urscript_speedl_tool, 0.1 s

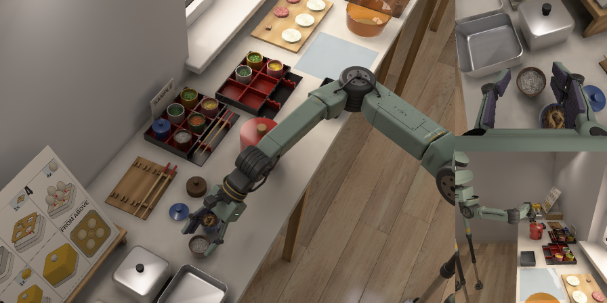R -64 1178 630, -54 72 -44, -64 0 77, 69. Base. Camera 1247, 0 79 61, 100 -1 0

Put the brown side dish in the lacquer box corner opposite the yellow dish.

speedl(in_tool([-0.029, -0.002, 0.035, 0.00, 0.00, 0.00]), a=5)
rq_move(109)
set_base([0.000, 0.000, 0.00])
